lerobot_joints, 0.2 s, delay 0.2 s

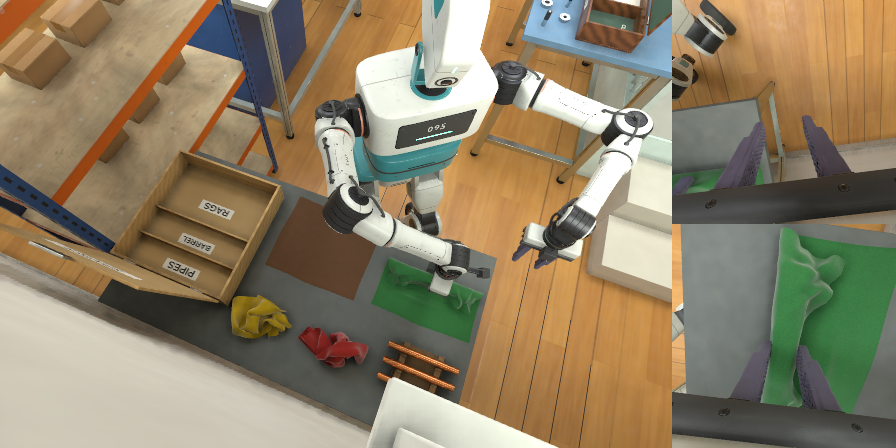R joints 110 12 -127 90 -63 58 11, 453 -47 837, -6 4 -100, 79 -61 -7, 34. L joints 96 43 -96 98 -85 88 -163, 478 204 908, 0 0 -100, 61 79 0, 50. Torso joints 326. Base. Camera 691 -392 1983, -40 9 -91, 26 97 -2
{"right_j1.pos": 109.6, "right_j2.pos": 11.7, "right_j3.pos": -127.0, "right_j4.pos": 89.9, "right_j5.pos": -62.7, "right_j6.pos": 58.5, "right_j7.pos": 10.6, "right_grip.pos": 27, "left_j1.pos": 96.4, "left_j2.pos": 42.8, "left_j3.pos": -95.7, "left_j4.pos": 98.1, "left_j5.pos": -85.5, "left_j6.pos": 88.1, "left_j7.pos": -162.7, "left_grip.pos": 39, "t1.pos": 325.7, "forward.pos": 0.0, "left.pos": 0.0, "turn_left.pos": 0.0}

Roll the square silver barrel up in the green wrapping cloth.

{"right_j1.pos": 101.2, "right_j2.pos": 17.2, "right_j3.pos": -119.9, "right_j4.pos": 79.2, "right_j5.pos": -51.1, "right_j6.pos": 67.2, "right_j7.pos": -5.7, "right_grip.pos": 19, "left_j1.pos": 96.4, "left_j2.pos": 42.9, "left_j3.pos": -95.7, "left_j4.pos": 98.1, "left_j5.pos": -85.5, "left_j6.pos": 88.1, "left_j7.pos": -162.7, "left_grip.pos": 39, "t1.pos": 325.8, "forward.pos": 0.0, "left.pos": 0.0, "turn_left.pos": 0.0}
